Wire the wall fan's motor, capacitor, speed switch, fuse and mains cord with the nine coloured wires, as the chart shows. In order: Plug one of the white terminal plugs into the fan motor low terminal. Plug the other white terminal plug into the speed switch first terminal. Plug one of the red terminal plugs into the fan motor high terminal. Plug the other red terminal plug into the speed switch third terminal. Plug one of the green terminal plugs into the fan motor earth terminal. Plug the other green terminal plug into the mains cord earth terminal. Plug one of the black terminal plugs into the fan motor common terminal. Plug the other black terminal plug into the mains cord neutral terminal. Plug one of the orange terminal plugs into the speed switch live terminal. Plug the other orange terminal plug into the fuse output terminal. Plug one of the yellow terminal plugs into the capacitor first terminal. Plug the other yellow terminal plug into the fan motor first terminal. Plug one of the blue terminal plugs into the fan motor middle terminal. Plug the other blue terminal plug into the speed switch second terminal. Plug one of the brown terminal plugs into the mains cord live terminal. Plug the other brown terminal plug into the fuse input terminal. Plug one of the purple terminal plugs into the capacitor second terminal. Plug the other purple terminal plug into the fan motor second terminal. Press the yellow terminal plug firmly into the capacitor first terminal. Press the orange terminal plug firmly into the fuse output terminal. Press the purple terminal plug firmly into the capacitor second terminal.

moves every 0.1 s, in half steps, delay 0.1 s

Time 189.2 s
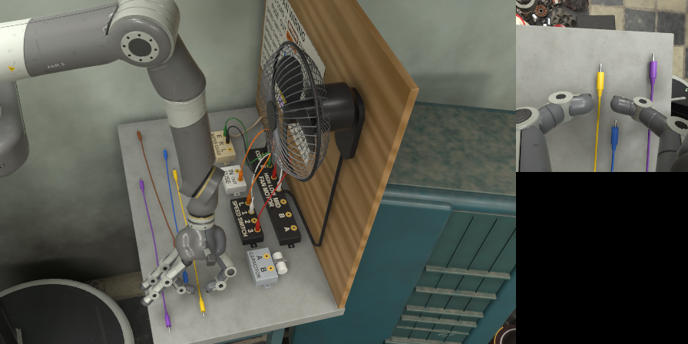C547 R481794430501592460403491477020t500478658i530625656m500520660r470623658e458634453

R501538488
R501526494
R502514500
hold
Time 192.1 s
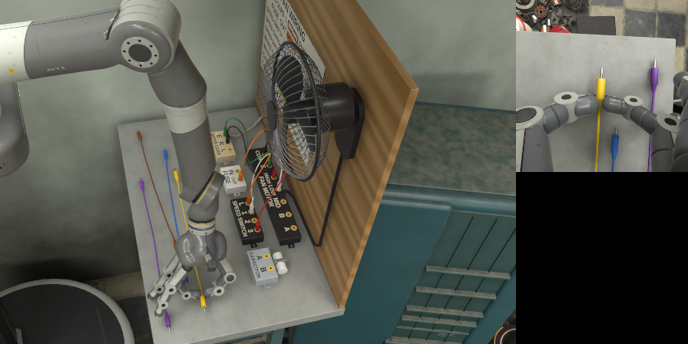C547 R481793428502592460403492477003t500484658i530596676m500510661r470606671e458634451

hold
R502494502506502497500
R504486502519508488500
R508474503530512481500
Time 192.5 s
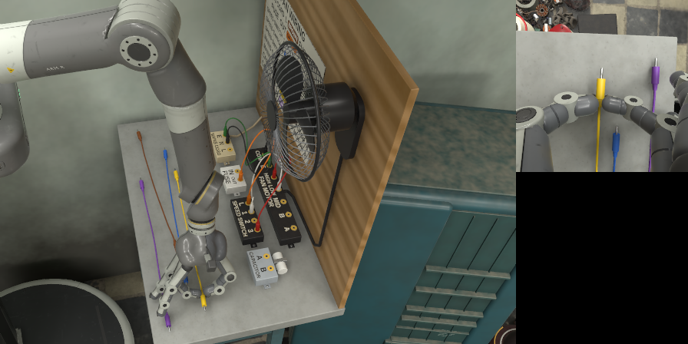C547 R482792429504594466402497479003t500484658i530594677m500510661r470603674e457631449

R510464505534514479500t500508495m500487491e471446449
R511456509534514481500t500509494m500484490
R511454511536512483500t500511493m500482488
R515452511536512485500t500512493m500480487
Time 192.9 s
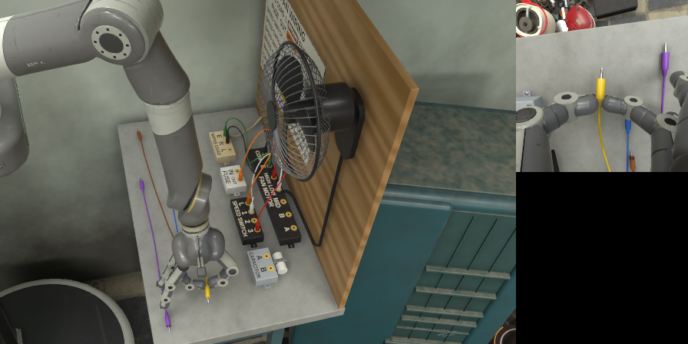C547 R484783431516598489402515491003t500484658i530594677m500510661r470603674e449620434

R517450512538512485500t500514491m500478485
R524452518542514486500m500477484
R532456523546514486500t500516491m500476484
R547460533549514489500
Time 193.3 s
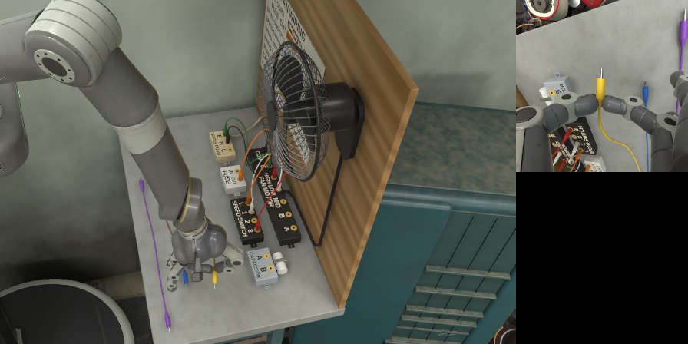C547 R490773436526595516404525507003t500484658i530594677m500510661r470603674e437615414

R558468542553516491500
R573476555553518495500
R582484562552520499500
R584492566550520505500e532560497
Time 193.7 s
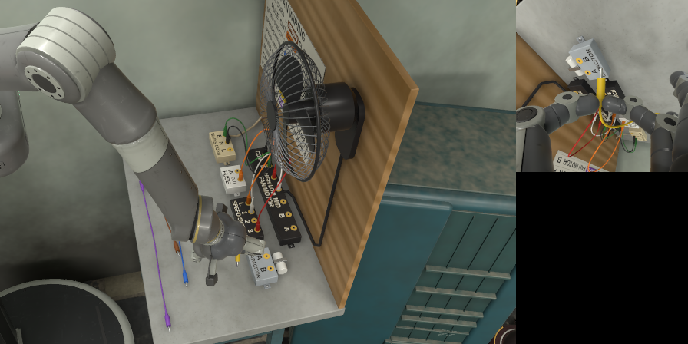C547 R505767448533582546407521530003t500484659i530594677m500510662r470603674e440621412

R576500562545520508500e532568497
R562516550539520508500
R543536536531518509500
R526550523520512506500
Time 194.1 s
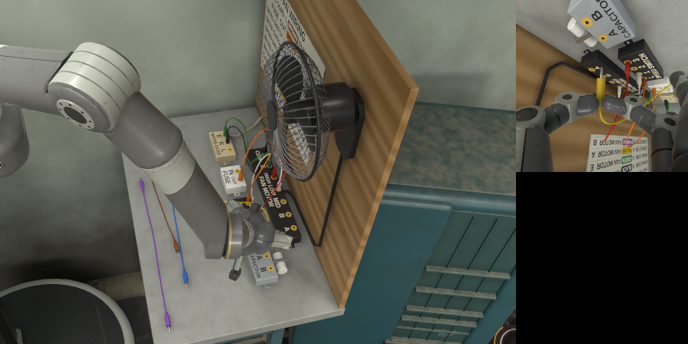C547 R519771459535569563412502547003t500484659i530594677m500510662r470603674e447636413

R513556513
R505548509502502498500
R502534504
R500518500t500514490m500477484
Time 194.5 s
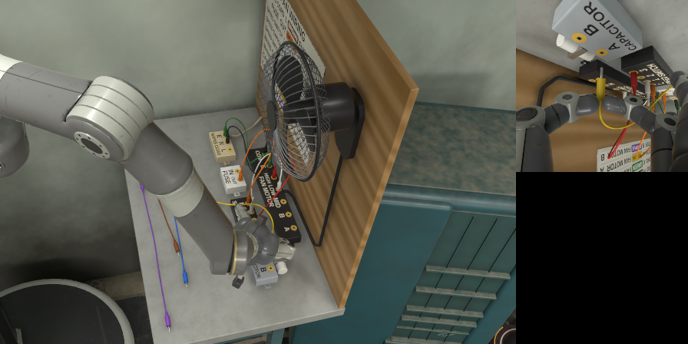C547 R520781462536567565413500549003t500484659i530594677m500510662r470603674e450647412

R500506500t500510493i500498501m500482489r500504497
Rt500507495i500497501m500487493r500504498
Ri500499500
Rr500505497
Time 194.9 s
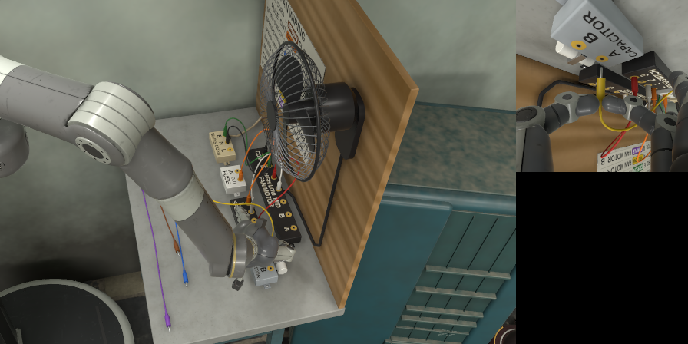C547 R520782462537567565413500549003t500484658i530592677m500510662r470604673e450648412

Ri500502499m500487492
R500502500
R500510500
R500514500
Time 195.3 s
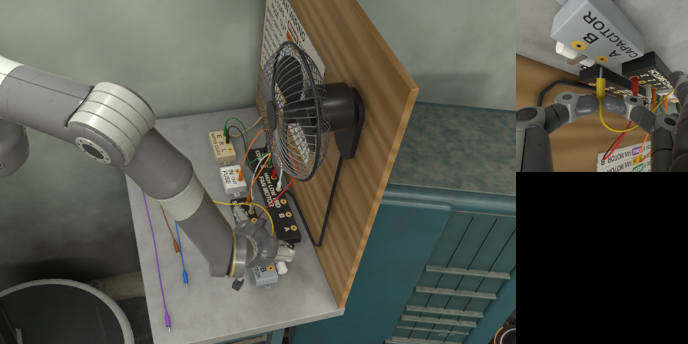C547 R521782461537567565413500549003t500484658i530593677m500510662r470607671e450648412

R500514500
R498512500
R498508500
R498506498498500502500
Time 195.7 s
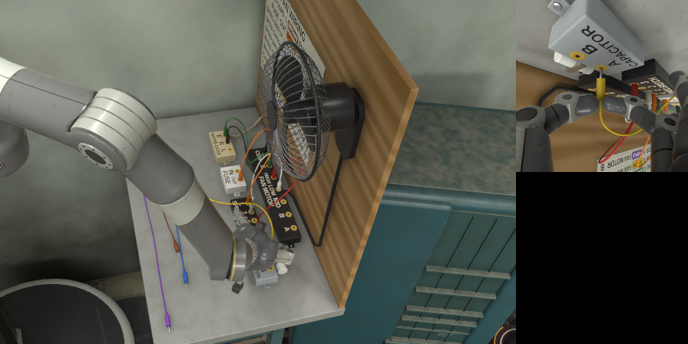C547 R520785461537567565413500549003t500484658i530594677m500510662r470607671e450651411

R497504494491500505500t500508494i500501500m500486491r500501499
R493504489485500509500t500510493m500483489
R491506485481500510500t500512493m500481488
R491508485479500512500t500513491m500479486
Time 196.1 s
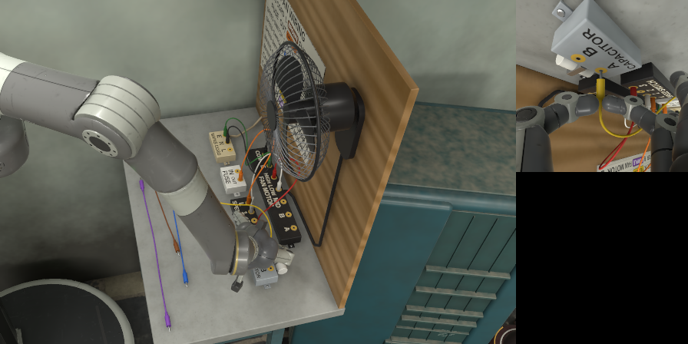C547 R519785460533574558413500549003t500484658i530595676m500510662r470604673e452646417

R495510489477500514500t500514491m500477485
R498512498479500512500t500515490m500476483
R502512502487500507500
R500516498r500504497
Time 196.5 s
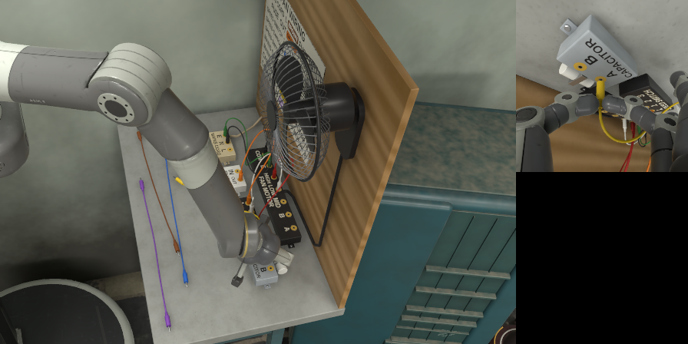C547 R519787459527583548413500549003t500484658i530595676m500510661r470604673e456641428

R498518498
R498520498
R502518502t500515491m500475483
R500514502
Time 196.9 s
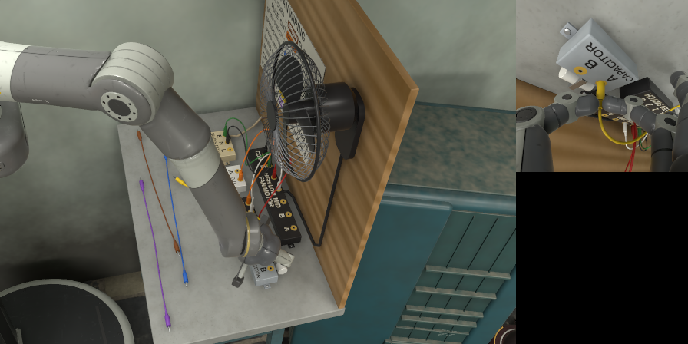C547 R519788458527584548413500549003t500484658i530595676m500510661r470602674e456642428

hold
hold
R500510502
R500504502
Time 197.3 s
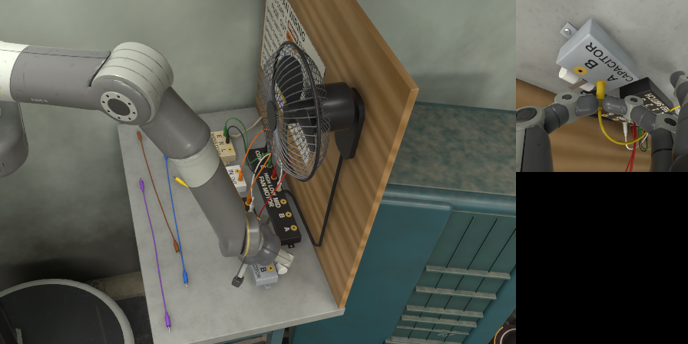C547 R519788458527584547413501549003t500484658i530595676m500510661r470602674e456642429

R500500502
R500498502
hold
Rt500513492i500499500m500479486r500505497
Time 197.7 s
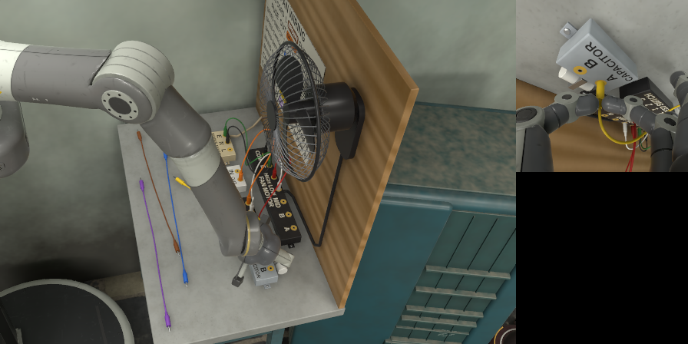C547 R519788458527584547413500549003t500484658i530595676m500510661r470602674e456641429

Rr500506496
Rt500514491m500477484
Rt500515491i500501500m500476484r500505496
Rt500510493i500509496m500483488r500506496
Rt500501498i500517491m500498495r500513491
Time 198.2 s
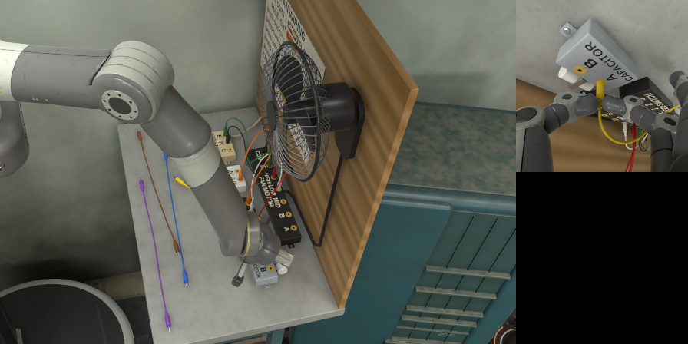C547 R519788459527584547413500549003t500484658i530596676m500510661r470603674e456641429

Rt500495499i500523486m500509498r500521484
Rt500494499i500520486m500511499r500518486
R500498500t500493500i500514489m500511501
Rt500496500i500508493m500505501
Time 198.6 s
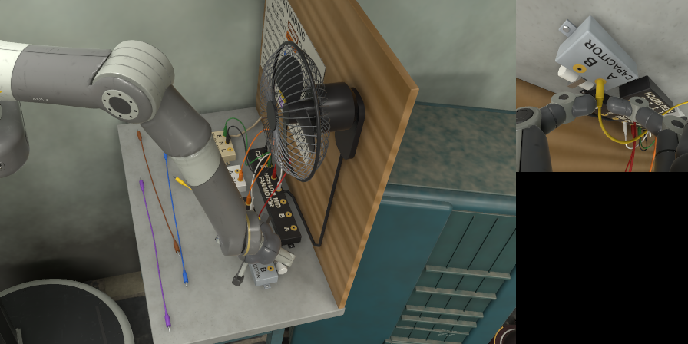C547 R519788459527584548413500549017t500479657i530620660m500519660r470618663e456641429

Rt500499500r500508493
R498500498r500505496
R498494496m500499500r500505496
R497486492
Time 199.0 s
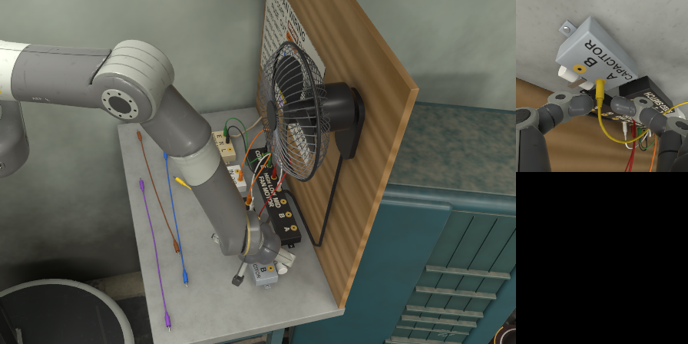C547 R519787458527584547413500549020t500478657i530624657m500521660r470624658e456641429

R491474487
R485464487e487466491
R480454496r500502498e483456490
R471452511e480448498
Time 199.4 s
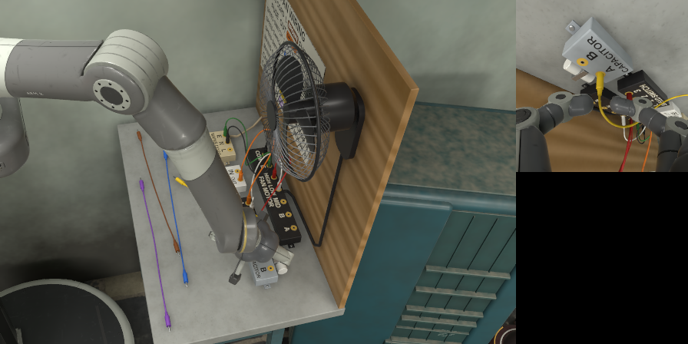C547 R516779456527584547413500549019t500478657i530624657m500520660r470623659e453633427

R461450532500498502500e477442506
R453450554498494502500e477440514
R443458569494484499500e483444533
R438472578490472499500e491452549
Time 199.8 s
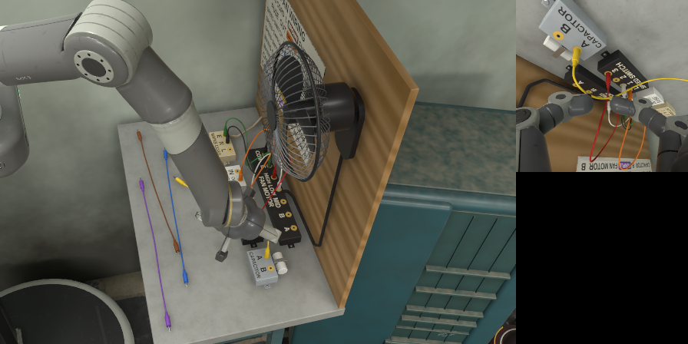C547 R505769467525585547410502544019t500478657i530624657m500520660r470623659e448620430

R433490588486462503500e500466564
R429504596484456504500e506478581
R424512597485450505500e511486599
R424514597485446505500e509492613
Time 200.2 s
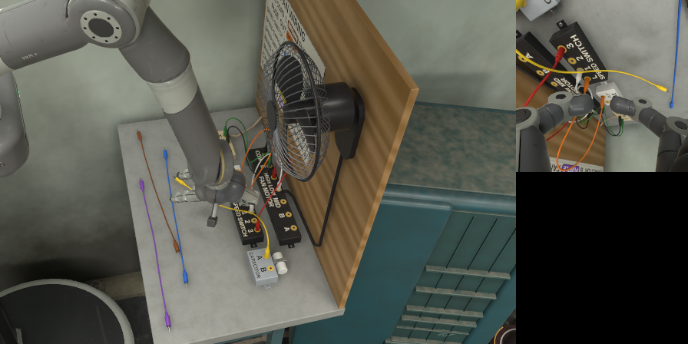C547 R489769487509590543401504512019t500478657i530624657m500520660r470623659e449614446

R424516597485446507500
R427518595487446507500
R433520590489444509500
R440528579491444509500
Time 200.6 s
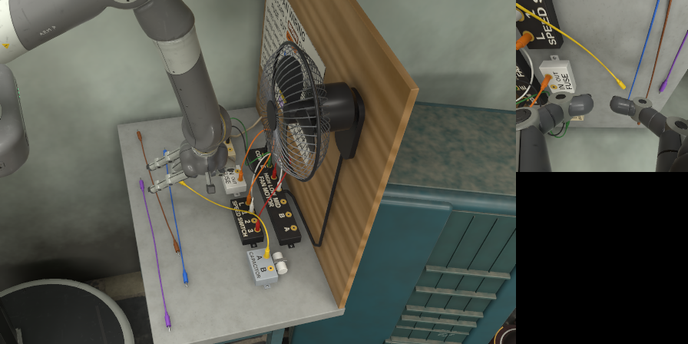C547 R473773507488594533405499470019t500478657i530624657m500520660r470623659e449615473

R454542562495446510500
R468552545497448510500
R481558528499452508500
R488556521501456506500
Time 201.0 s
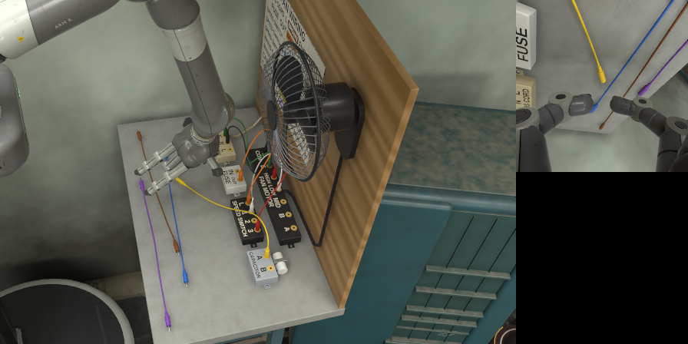C547 R465783518471593522424492435019t500478657i530624657m500520660r470623659e450627489

R493542513504464504500e515550513
R495524506504472502500
R498510502502486500500
R500504502500496500500
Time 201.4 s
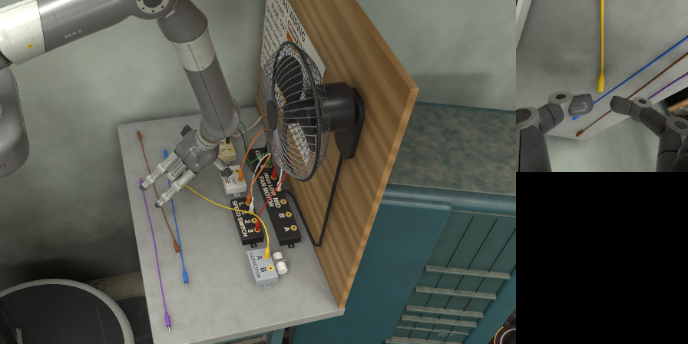C547 R463790519464592517440491420019t500478657i530624657m500520660r470623659e452636492

hold
hold
R498512498500502500500
R498528496500504500500
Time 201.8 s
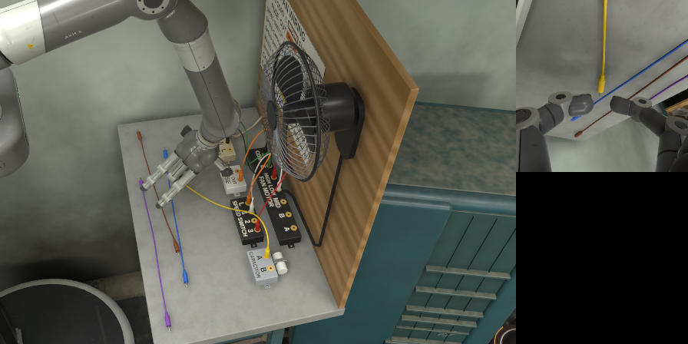C547 R463791519464592517440491421019t500478657i530624657m500520660r470623659e453637492

R498540496
R500542496502504500500
R498532496
R500518498500504498500
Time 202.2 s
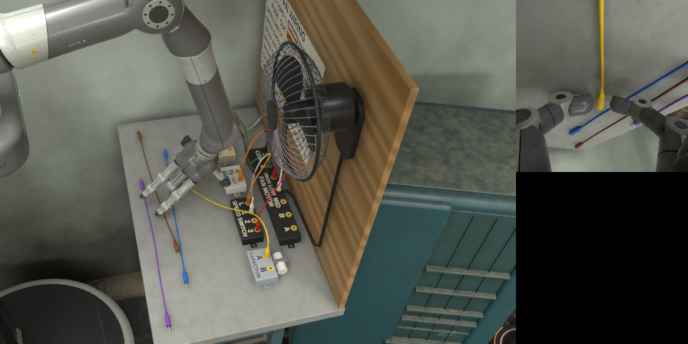C547 R463799519464591518438491422019t500478657i530624657m500520660r470623659e455644491

R500508500t500500501
Rt500499502
hold
Rt500498503
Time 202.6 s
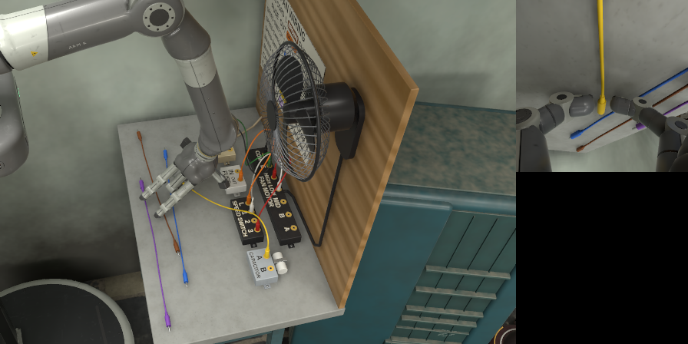C547 R463800519465592519437492423017t500479656i530624657m500520660r470623659e455644491

Rt500502502m500496500r500502498
Rt500503502m500495500
Rm500495500
Rt500503501m500495500
Rm500495500
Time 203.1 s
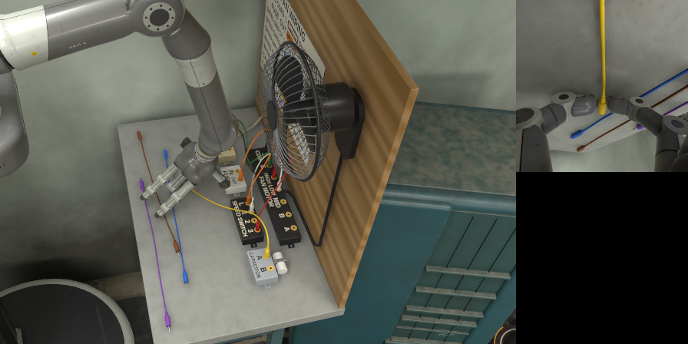C547 R463800519466592519437492423010t500482657i530624657m500515660r470622660e455644491

Rt500502501m500495500
Rt500503501m500495500
Rm500495500
Rt500501500i500499501m500496497
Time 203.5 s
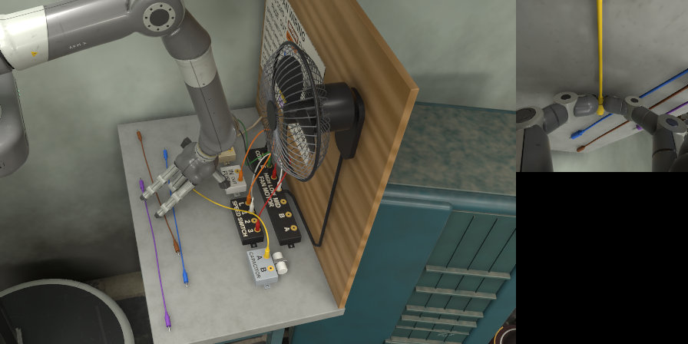C547 R463800519466592519437492423004t500484657i530624657m500511661r470622660e455644491

Rt500506497i500495504m500487492r500499500
Rt500511494i500493506m500480486r500495504
Rt500512493i500492506m500478484r500493506
Rt500514493i500492506m500477484r500494504
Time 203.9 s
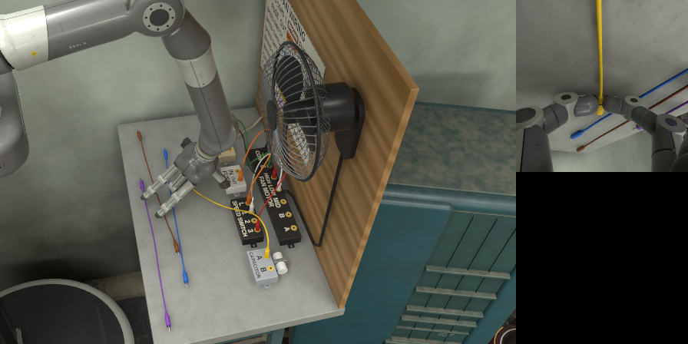C547 R463800519466592519437492423003t500484657i530621660m500510660r470616665e455644491

R496500498i500492506r500495503
R498492498i500492506r500496503
R500480500i500492506m500476484r500492505
R500472500i500492505r500493504
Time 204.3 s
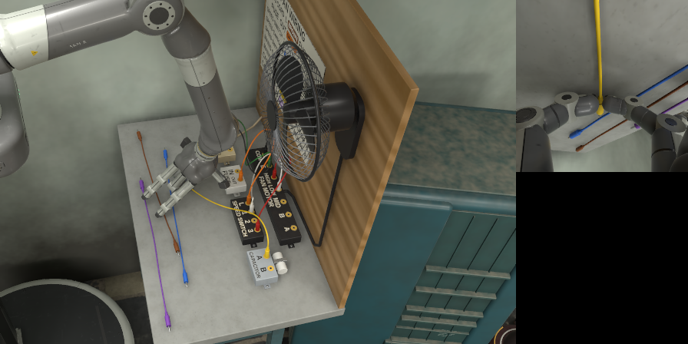C547 R463798519465592518437491423003t500484658i530614665m500510661r470610669e455642491

R498474500t500512493i500492505m500480487r500497502
R500482500t500509495i500492505m500485491r500495503
R500492500t500507496i500492505m500488493
Ri500492504r500498501
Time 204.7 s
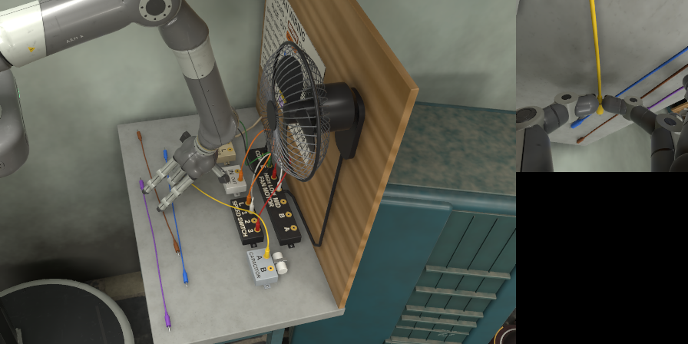C547 R463794519465592519437492423003t500484658i530604671m500510661r470603673e454638491

Ri500492504
hold
R500498500
R504486498501496492500
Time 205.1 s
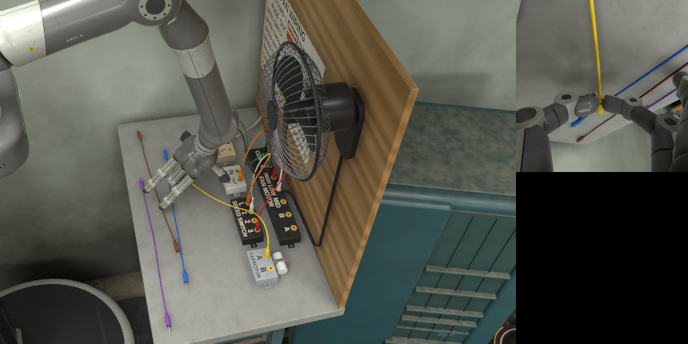C547 R463793519465592519437492423003t500484658i530596676m500510661r470602674e454638491

R511472495502490484500
R519448490500486476500
R528430485499484472500i500499500r500499500
R538420480497482468500t500508496m500487492
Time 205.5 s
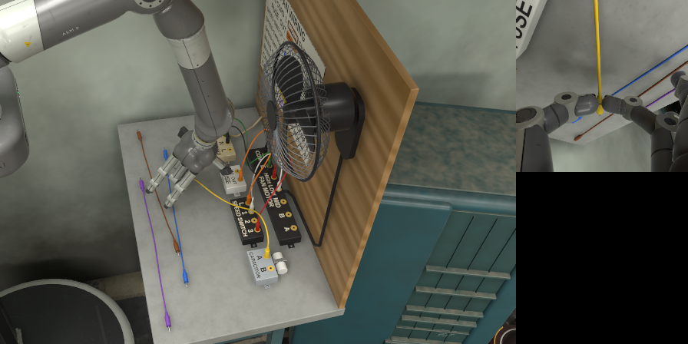C547 R467785517477596517443501418003t500484658i530595676m500510661r470602674e448624490

R549422475497480464500m500488493r500498501
R566440466496480459500m500487492r500497501
R582460458494480457500t500510494m500484490
R599478449490478455500t500511493m500482488r500497501
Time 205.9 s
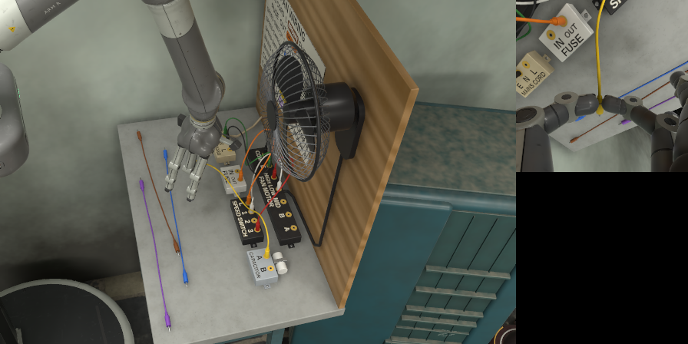C547 R480770510504599513458513410003t500484658i530594676m500510661r470599675e441610486

R610488444488478453500t500512492m500480487r500497501
R612494442487480451500t500514491m500478485r500497501
R614496441487480451500t500515490m500476483e521524486
R614496443484480452500e525532488
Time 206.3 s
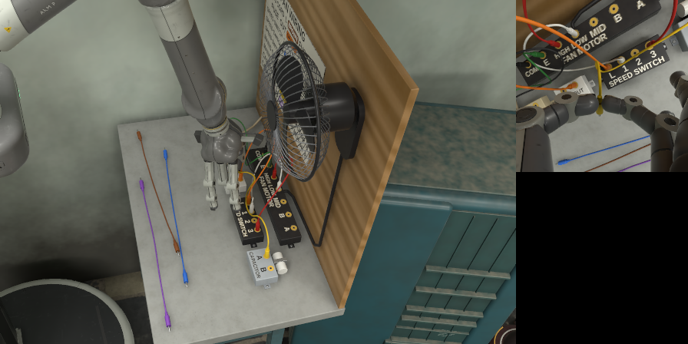C547 R504767498536593508479516403003t500484658i530594676m500510661r470595676e444612482

R614496445484480454500e529540489
R608500444484482458500
R599508449484484462500
R576526463485486468500
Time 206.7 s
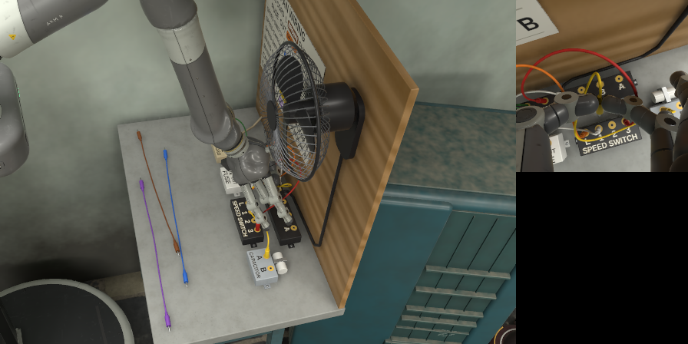C547 R529766485563578505499508400003t500484659i530594676m500510661r470595676e451622479

R553546475489488473500
R529558489494494483500
R513562495
R506548501500500496500
